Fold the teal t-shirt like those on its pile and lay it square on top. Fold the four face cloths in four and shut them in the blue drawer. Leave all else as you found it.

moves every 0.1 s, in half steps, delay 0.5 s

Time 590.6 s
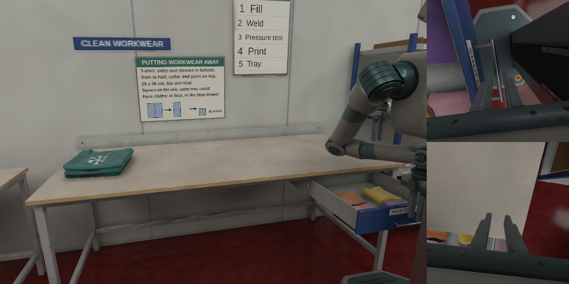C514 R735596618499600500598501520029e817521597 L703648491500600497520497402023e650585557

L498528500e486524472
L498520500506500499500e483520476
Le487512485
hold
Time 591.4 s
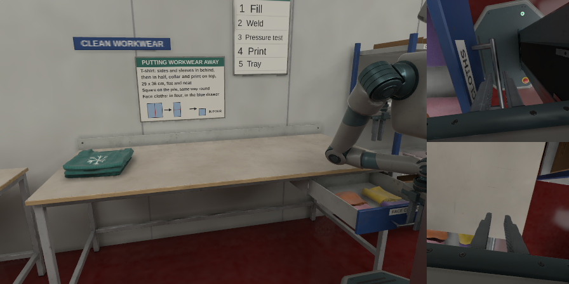C514 R734596618499600500598501520029e817521597 L703658492499600507521507402023e647592549

hold
hold
hold
L500498498500500500494
hold
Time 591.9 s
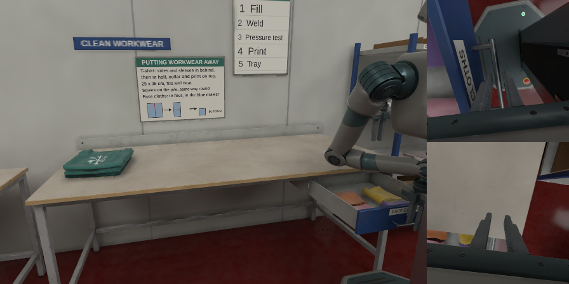C514 R735596618499600500598501520029e817521597 L703659492499600507520507402023e646593549

L500498500500500500496
hold
hold
hold
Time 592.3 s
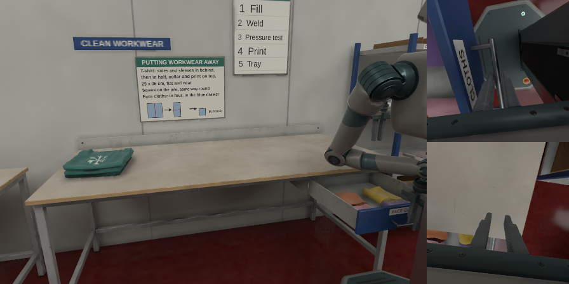C514 R734596618499600500598501520029e817521597 L703659492499600507520507402012e646593548

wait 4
L499498504502500500500
L497498512
L495498523504500501500
L492498535506500501500
L490498545508500502500
L489498551510500502500
L488498555510500502500
L488498555510500502500
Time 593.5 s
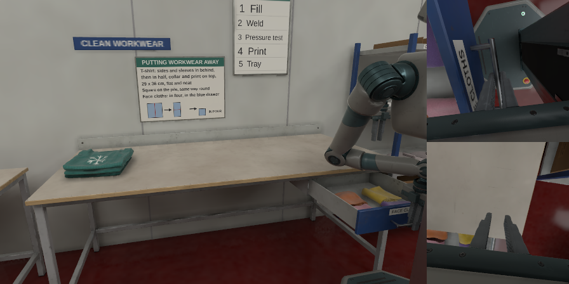C514 R735596618499600500598501520029e817521597 L703659492499600507520507402012e646592549

L488498555510500502500e489474530
L488498555510500502500e489472530
L488498555510500502500e490474528
L488498557512500503500e486474526
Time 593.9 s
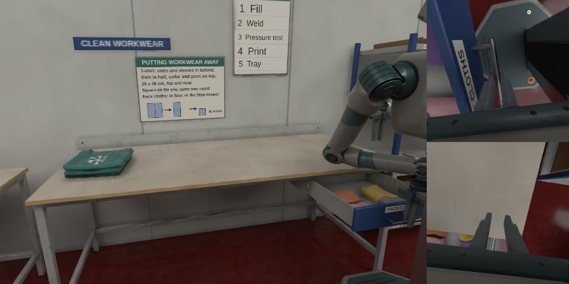C514 R734596618499600500598501520029e817521597 L702659499498599510520511403012e644590552

L488498557512500503500e489476524
L488498557512500501500e489474524
L488498555512500501500
L488498557512500503500
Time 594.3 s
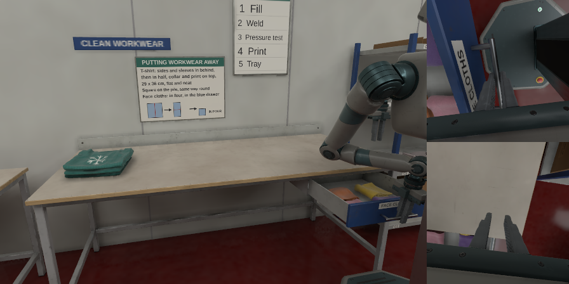C514 R734596618499600500598501520029e817521597 L700658507497599515520515403012e642586557

L488498557512500503500
L488498557512498503500
L488498557512500503500
L488498557514500503500
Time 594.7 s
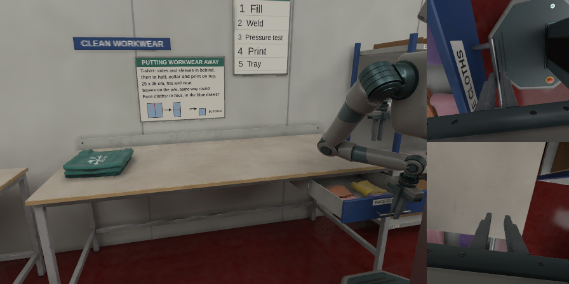C514 R734596618499600500598501520029e817521597 L698658516496598520520521404012e640582560

L488498557514500503500e494478519
L488498557514500501500e494476519
L488498557514500501500
L488498555516500501500
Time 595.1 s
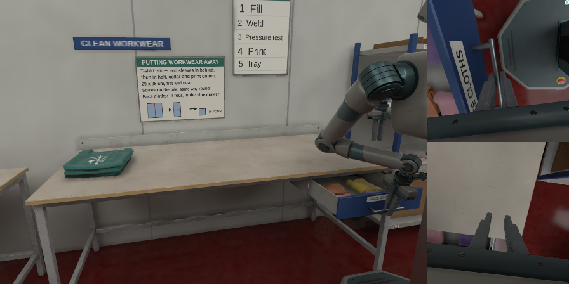C514 R734596618499600500598501520029e817521597 L696658525494597526520526406012e638579563

L488498557516500503500
L488496557516498503500
L488496557514498503500
L488496557514500503500e497478516
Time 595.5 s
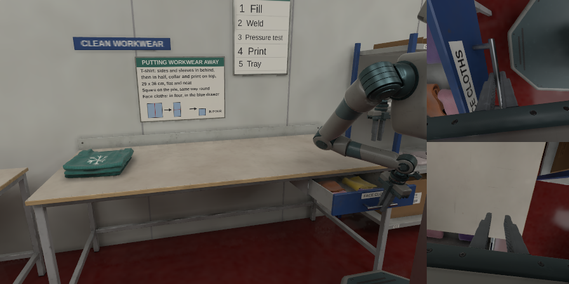C514 R734596618499600500598501520029e817521597 L694658533493595532519532407011e637576566

L488496557516500503500e497478516
L488496557516500503500e497478516
L488496555514500503500
L488496557514500503500e481492504
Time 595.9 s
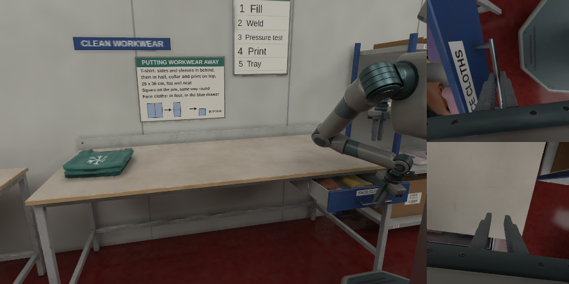C514 R734596618499600500598501520029e817521597 L693658542492592538519539410012e636573568

L488496557514500501500e470502496
L488496557514500501500e470502496
L488496557512500501500e477494501
L488498557510500502500e474494498
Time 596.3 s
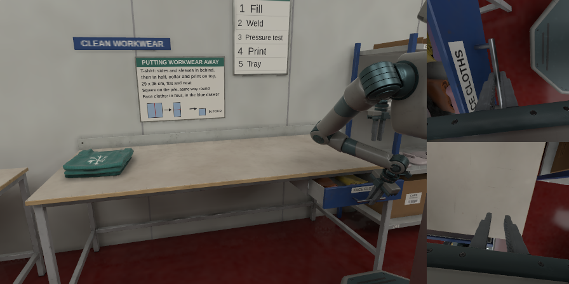C514 R734596618499600500598501520029e817521597 L691658550490589545518546413012e635570570

L489498553508498502500e467502493
L490498547508500502500e471502492
L492498537
L494498529
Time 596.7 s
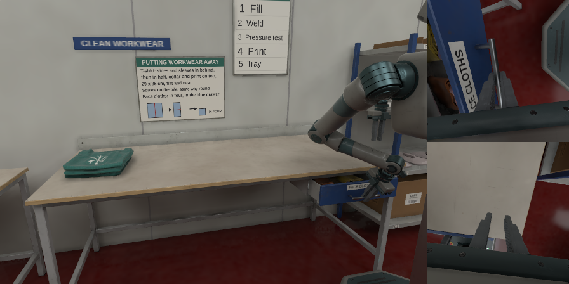C514 R734596618499600500598501520029e817521597 L689658559490586550517551416012e631570570

L496498520
hold
hold
hold
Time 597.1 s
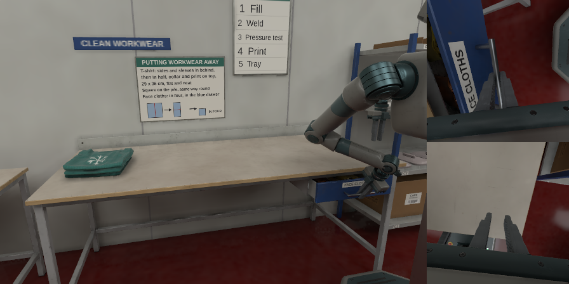C514 R734596618499600500598501520029e817521597 L688658567489584553517555418012e626570569

hold
L499498506
L498498510
L497498512
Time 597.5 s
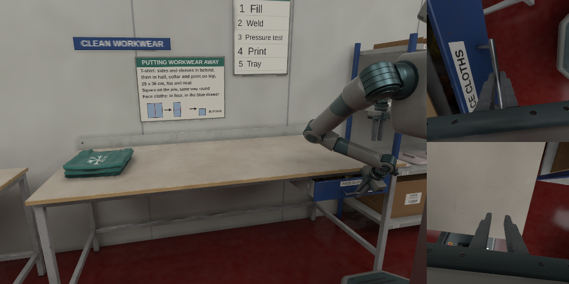C514 R735596618499600500598501520029e817521597 L687658569489583554517555418012e625570569

L497498512
L497498512
L497498512
L497498512
L497498512504500501500
L497498512
